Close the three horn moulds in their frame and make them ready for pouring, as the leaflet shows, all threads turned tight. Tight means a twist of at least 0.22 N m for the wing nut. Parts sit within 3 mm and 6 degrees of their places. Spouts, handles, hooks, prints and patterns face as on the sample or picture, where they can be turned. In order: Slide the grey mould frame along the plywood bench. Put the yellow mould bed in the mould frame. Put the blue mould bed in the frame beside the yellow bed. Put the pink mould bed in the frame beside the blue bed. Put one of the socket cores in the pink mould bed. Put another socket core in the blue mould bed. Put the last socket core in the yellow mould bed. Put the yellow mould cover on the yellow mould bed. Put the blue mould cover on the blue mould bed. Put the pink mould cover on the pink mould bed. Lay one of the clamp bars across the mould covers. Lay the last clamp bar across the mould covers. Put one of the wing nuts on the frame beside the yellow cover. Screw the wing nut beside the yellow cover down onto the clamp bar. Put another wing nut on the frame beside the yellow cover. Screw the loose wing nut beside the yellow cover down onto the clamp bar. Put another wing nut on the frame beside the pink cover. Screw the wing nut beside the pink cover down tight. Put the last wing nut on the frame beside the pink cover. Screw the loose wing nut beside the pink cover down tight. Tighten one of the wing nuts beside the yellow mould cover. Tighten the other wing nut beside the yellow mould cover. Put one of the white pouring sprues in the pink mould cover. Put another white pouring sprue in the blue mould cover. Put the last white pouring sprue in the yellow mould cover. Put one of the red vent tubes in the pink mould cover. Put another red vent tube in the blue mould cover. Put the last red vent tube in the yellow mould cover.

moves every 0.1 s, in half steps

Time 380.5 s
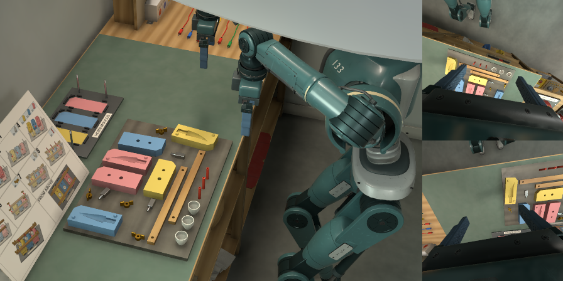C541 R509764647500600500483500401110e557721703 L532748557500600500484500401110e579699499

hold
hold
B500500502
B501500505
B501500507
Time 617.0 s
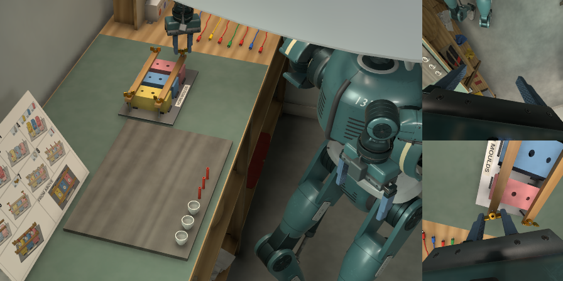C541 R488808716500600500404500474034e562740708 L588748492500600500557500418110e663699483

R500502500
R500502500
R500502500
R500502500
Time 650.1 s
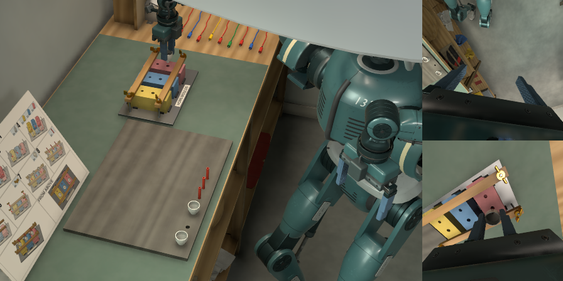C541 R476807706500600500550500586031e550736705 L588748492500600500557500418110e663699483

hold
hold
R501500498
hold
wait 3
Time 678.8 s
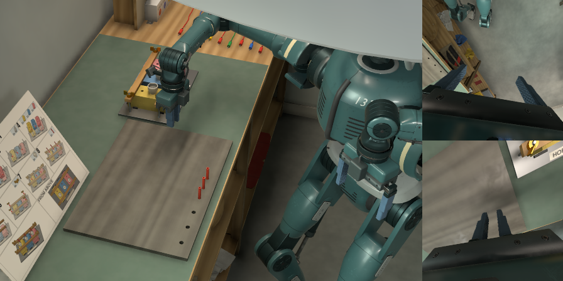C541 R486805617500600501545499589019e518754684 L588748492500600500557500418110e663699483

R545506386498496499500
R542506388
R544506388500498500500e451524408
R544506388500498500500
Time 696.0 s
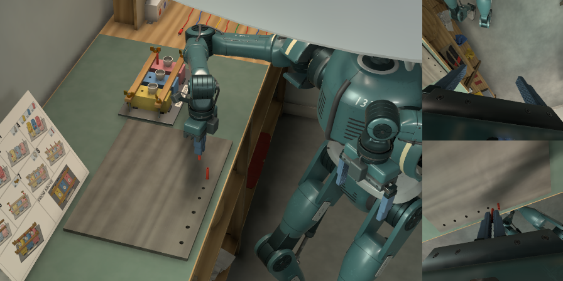C541 R503799587500600500543500590006e504759661 L588748491500600500557500418110e663699483

R455486607500502500500
R454500611
R456502612502502501500
R456500612502504501500
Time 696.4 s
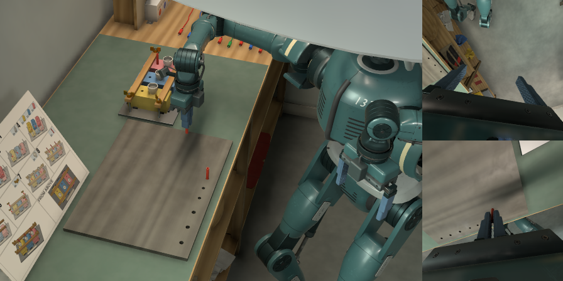C541 R494797611500600500544500590006e516754682 L588748492500600500557500418110e663699483

R454500611
R455500609500502500500
R455500609500502500500
R454500611502504501500
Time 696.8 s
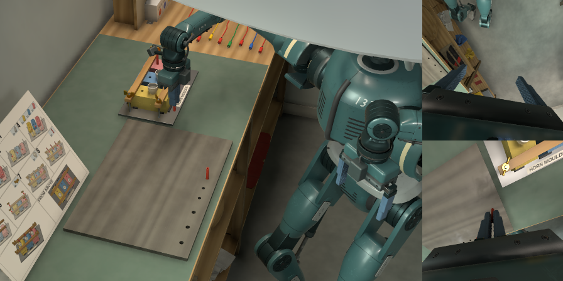C541 R484797635500600499546500589006e530747695 L588748492500600500557500418110e663699483

R456500612
R457500610500502500500e535490522
R457500610
R454500611502502501500
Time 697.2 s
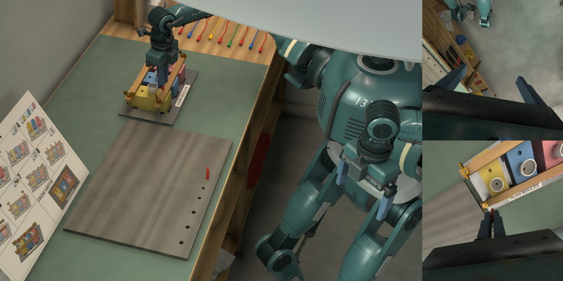C541 R474797660501600499548501588006e538745700 L588748492500600500557500418110e663699483

R455502609
R455510609501502503500
R460520600
R472534571502502501500
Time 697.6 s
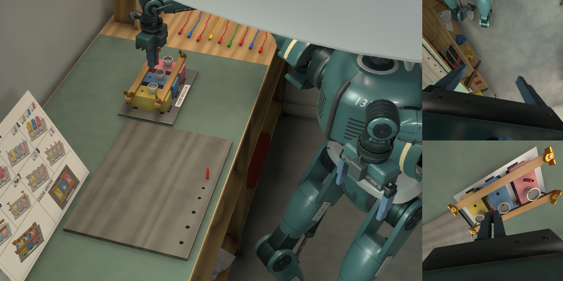C541 R465799684500600499549501587006e538744701 L588748492500600500557500418110e663699483

R483544539
R491536514
R499520504
R501508498
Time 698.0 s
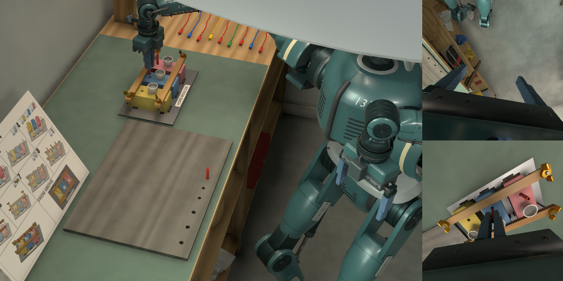C541 R463806689500600500550500587006e537744700 L588748492500600500557500418110e663699483

hold
hold
hold
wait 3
R500504500
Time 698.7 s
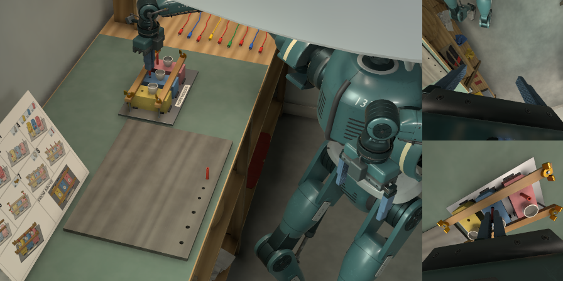C541 R463807689500600500550500587006e537744700 L588748492500600500557500418110e663699483

R500508500
R500510500
R500508500
hold
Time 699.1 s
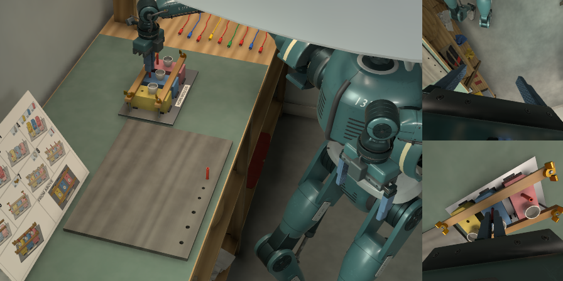C541 R463808689500600500550500587006e537745700 L588748492500600500557500418110e663699483

R500502500
R500502500
R500502500
R500502500
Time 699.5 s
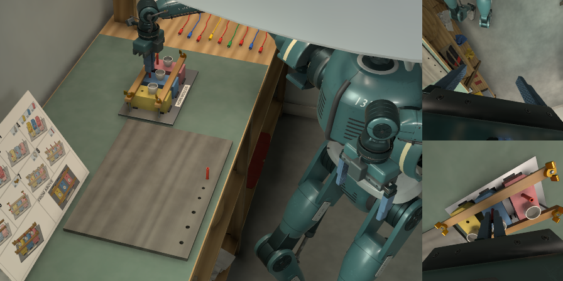C541 R463809689500600500550500587006e537745700 L588748492500600500557500418110e663699483

R500502500
R500504500
R500506500
R500506500
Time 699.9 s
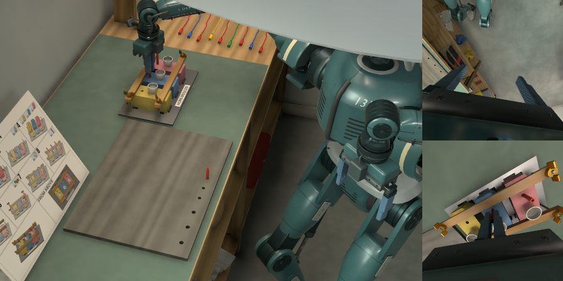C541 R463810689500600500550500587006e537745700 L588748492500600500557500418110e663699483

hold
hold
hold
R500502500
R500506500
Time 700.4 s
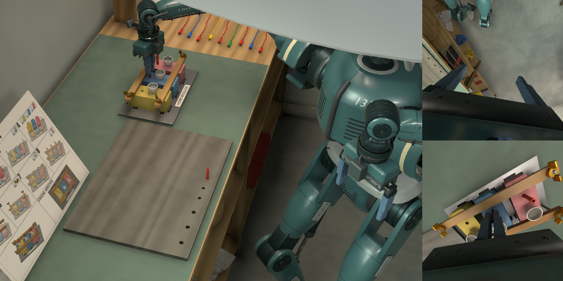C541 R463810689500600500550500587006e536745700 L588748492500600500557500418110e663699483

R500510500
R500510500
R500506500
hold
hold
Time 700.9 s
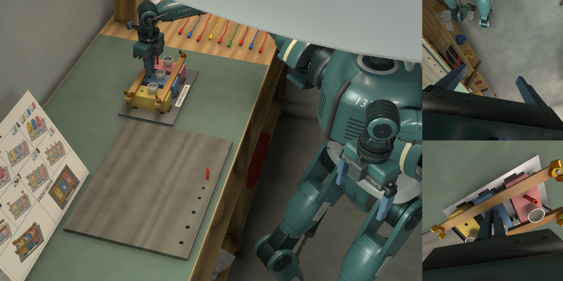C541 R463812689500600500550500587006e536745699 L588748491500600500557500418110e663699483

R500502500500500500510
hold
hold
hold
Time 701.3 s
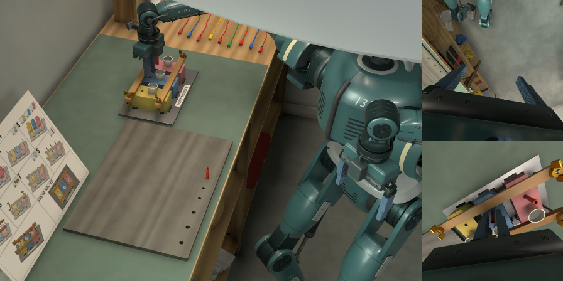C541 R463812689500600500550500587016e536745699 L588748492500600500557500418110e663699483

hold
hold
hold
hold
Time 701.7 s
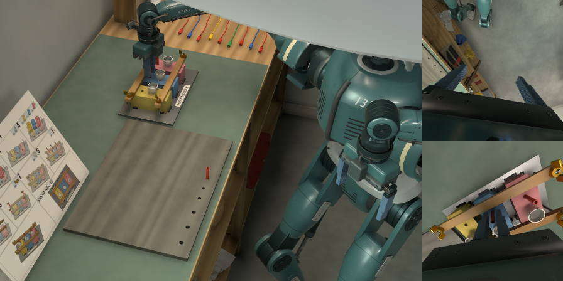C541 R463812689500600500550500587016e536745699 L588748492500600500557500418110e663699483

R500494500
R500488500
R500480500
R501470496500500500504
